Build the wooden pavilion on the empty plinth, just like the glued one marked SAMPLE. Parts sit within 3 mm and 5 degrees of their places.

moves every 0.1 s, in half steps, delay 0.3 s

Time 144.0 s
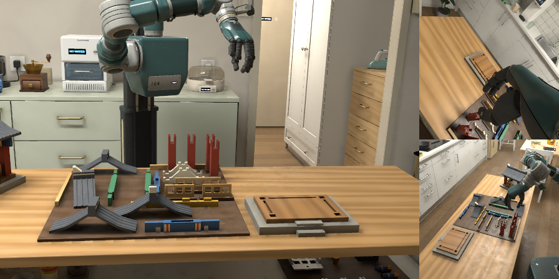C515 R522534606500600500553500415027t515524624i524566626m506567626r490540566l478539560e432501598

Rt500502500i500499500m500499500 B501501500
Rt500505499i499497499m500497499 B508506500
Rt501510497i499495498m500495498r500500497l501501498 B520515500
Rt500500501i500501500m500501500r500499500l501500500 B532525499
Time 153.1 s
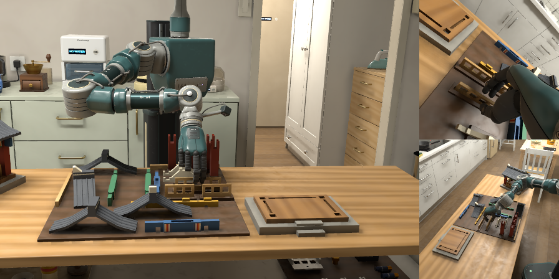C515 R494605557502600501513500401016t515531624i524562625m506563625r490540566l479539560e406558587

Rt500504500i500495500m500495500
Rt500499500i500499500m500495500
Rt500501500i500498500m500499500
Rt500508498i499496499m500499499r500500499l500500499
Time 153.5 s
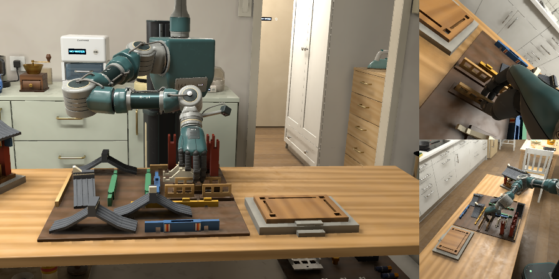C515 R494605557502600501513500401005t515536624i524556626m506556625r490540566l479539560e406558587

Rt501514495i498494497m500497497r500500497l500500497
Rt501516494i498492496m500494496l501500497
Rt501514495r500500497
R502488504i498491497m499493497r500500497l501501497
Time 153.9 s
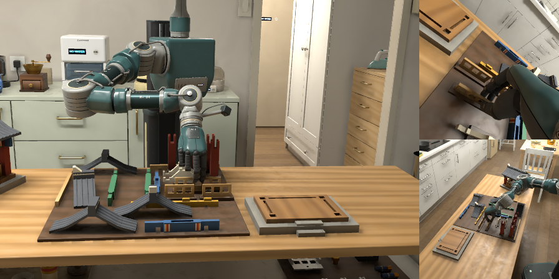C515 R494605557502600501513500401003t515536625i524554626m506554626r490540566l479539560e406558587

R502470504
R514450499r500500497l500500498e511478489
R533436490r500500497l500500498
R559436482500500502500
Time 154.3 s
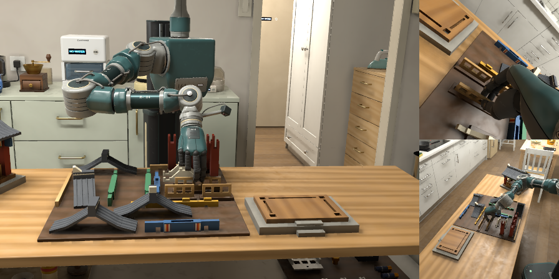C515 R494605557502600501513500401001t515538624i524554625m507554625r490540562l479539556e406558587

R581444477t502514495r500501497l500501498
R593456474498500502500
R593466474498500502500
R581474477498500502500r500501499l500501499
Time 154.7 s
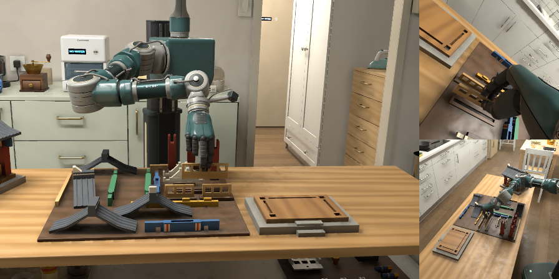C515 R501593555502600501513501401001t515538624i523554626m506554625r490540559l479540553e413554584

R567480482e570482494
R545488489
R522494497r499501499
hold
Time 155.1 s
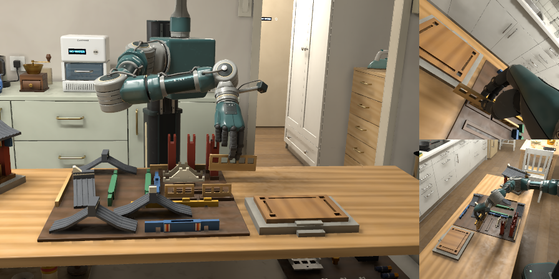C515 R517586550500600501513501401001t515538624i523554626m506554625r490541557l478541552e433552580

hold
hold
R524502494
R549506487498502502500
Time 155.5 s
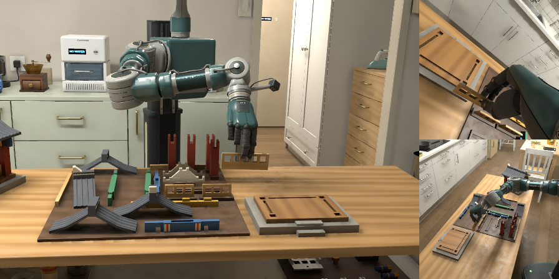C515 R525584547500600500513500401001t515538624i523554626m506554625r490542556l478542551e439550579

R573510481496502502500
R581512477496502502500
R581516477496500502500
R577518477494500502500
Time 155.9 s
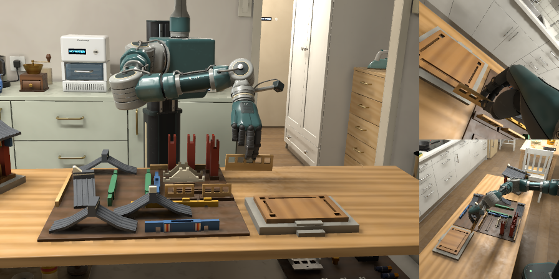C515 R530585546500600500512500401001t515538624i523554626m506554625r490542556l478542551e445550580

R569520480494502502500
R557522484496502502500
R541526489498500502500
R526528494498500502500
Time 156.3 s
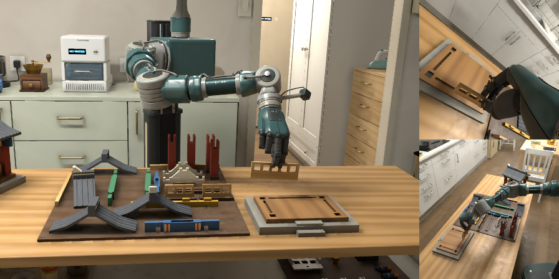C515 R547588540498600498512498401001t515538624i523554626m506554625r490542556l478542551e463550583

R510518499
R502506502
hold
hold
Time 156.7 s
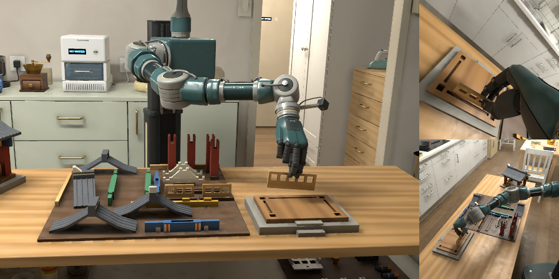C515 R556594537496600497511497401001t515538624i523554626m506554625r490542556l478542551e475550588

hold
R500504504
R500508504500500498500
R500510504
R498508504500500498500
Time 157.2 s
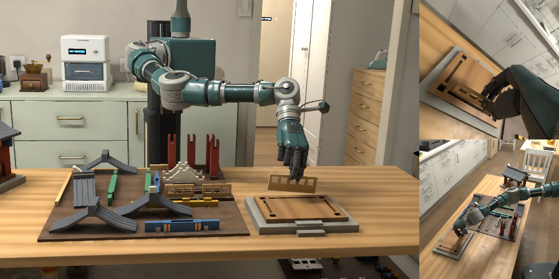C515 R556595537496600496511497401001t515538624i523554626m506554625r490542556l478542551e475551589

R498510504
R500510502
R500512502
R500508504
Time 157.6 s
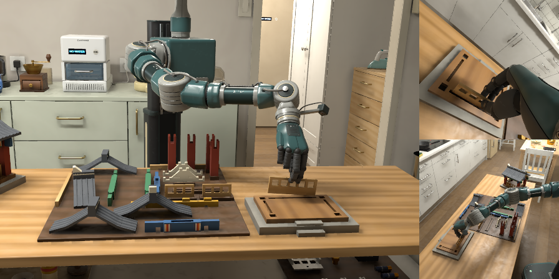C515 R557597537497600496511497401001t515538624i523554626m506554625r490542556l478542551e474552589

R500504504
Re502490500
hold
hold
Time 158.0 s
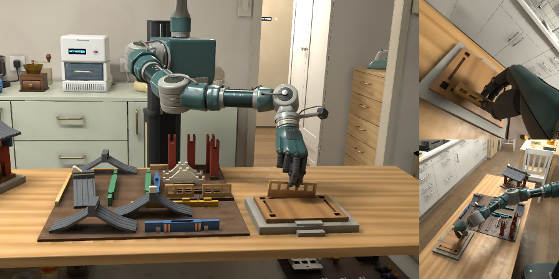C515 R556599537497600496511497401001t515538624i523554626m506554625r490542556l478542551e474553589

R500498504502498500500
hold
R500498502500500500500
R502498502498500498500
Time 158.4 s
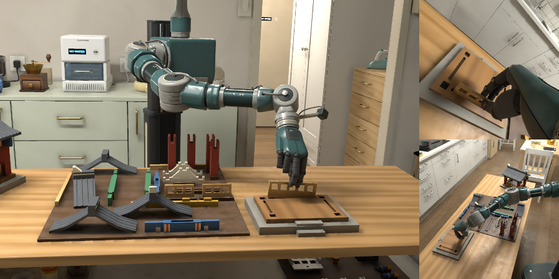C515 R557599537497600496511497401001t515538624i523554626m506554625r490542556l478542551e474552589

R506500504498498496500
R504502504500496494500
R500506504499498492500
R496508502499500492500
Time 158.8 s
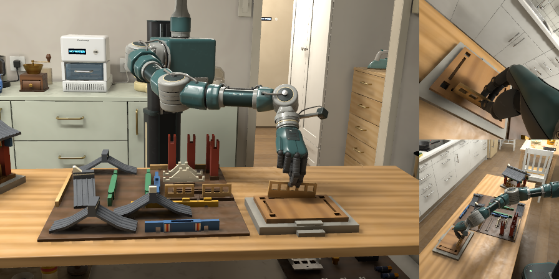C515 R557599537498600497512497401001t515538624i523554626m506554625r490542556l478542551e474552589

R496508502499500492500
R496504502
R498502504
hold
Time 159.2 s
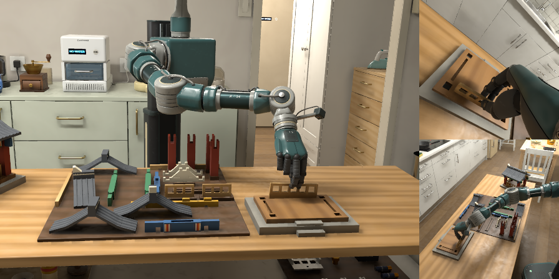C515 R557601537503600496513496401001t515538624i523554626m506554625r490542556l478542551e471554588

R500500502502500500500
hold
hold
Rt501507498i499496499m500497499
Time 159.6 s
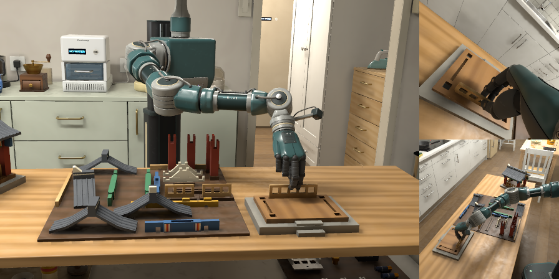C515 R557601537505600496513496401001t515538624i523554626m506554625r490542556l478542551e470555587

Rt499500500i500499500m500499500
Rt500499500i500501500m500501500
Rt500499500i500502500m500502500
Rt500499500i500503500m500503500
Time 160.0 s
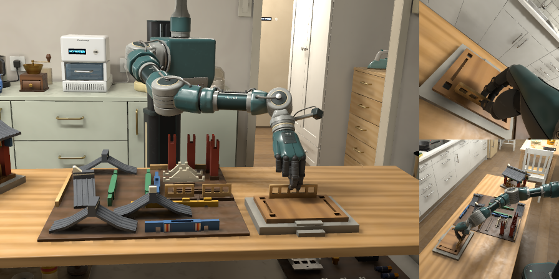C515 R557601537505600497513497401002t515537624i523554626m506554625r490542556l478542551e470555587

Rt500498500i500503500m500503500
Rt500494500i500508500m500506500r500500503l500499503
Rt500496500i500507499m500506500r500499504
Rt500497500i500504499r500498507l501498506
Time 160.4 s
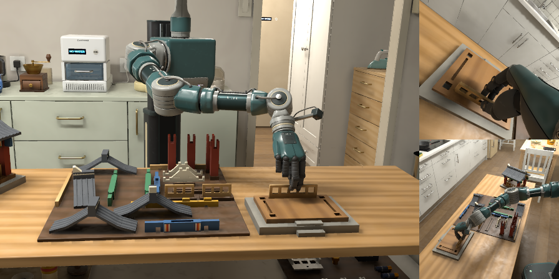C515 R557601537505600497513497401006t515535624i524556626m506556625r490542556l478542551e470555587

hold
R500488502r500500503l500500503
R500468502r500500502l500500502
R492450504r500500502
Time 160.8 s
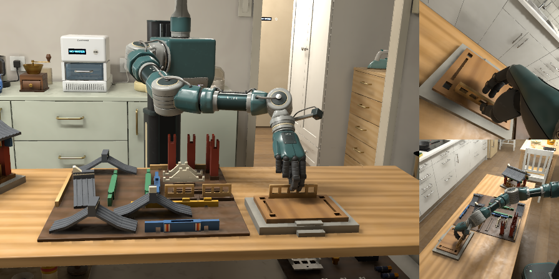C515 R557601537505600497513497401017t515531624i524563625m506563625r490541562l478540556e470555587

R477438509500500502500
R449448515502500504500r500500501l501500501
R419468523502500504500r500500501
R403488526502500504500
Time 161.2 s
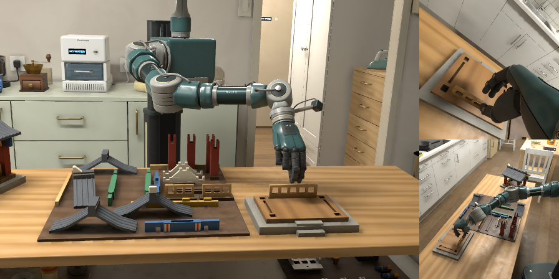C515 R556594538505600497513496401018t515530624i524563625m506563625r490540565l478539559e469552586

R404496528504500506500
R415500525e421502489
R431500522502500504500e433496492
R453502515e454500497
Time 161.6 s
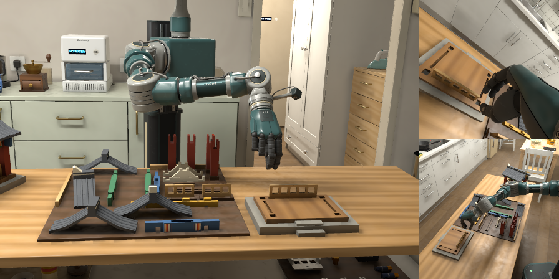C515 R541588541503600498513497401018t515530624i524563625m506563625r490540566l479539559e454551581

R479500509
hold
hold
R500500502
